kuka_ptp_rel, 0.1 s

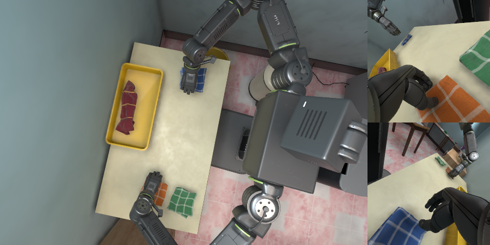R joints 96 62 -109 122 107 -53 -45, 386 -162 92, 1 -10 -99, -9 99 -10, 27, tips 13 19 105, 17 59 105, 3 59 105, -10 59 102, -23 62 92. L joints 86 71 -111 98 120 -57 -84, 423 310 15, 1 8 -100, 10 99 8, 27, tips 12 -20 105, 17 -59 105, 3 -59 105, -10 -60 102, -23 -62 92. Torso joints 661. Base. Camera 356 79 995, 2 -7 -100, -96 -27 0

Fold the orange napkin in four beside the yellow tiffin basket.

R: PTP_REL {A1 -0.01, A2 -0.07, A3 0.01, A4 -0.07, A5 0.02, A6 -0.01, A7 0.01}
R: GRIP(27.4)
L: PTP_REL {A1 -0.05, A2 -0.04, A3 0.04, A4 -0.11, A5 0.06, A6 -0.03, A7 -0.07}
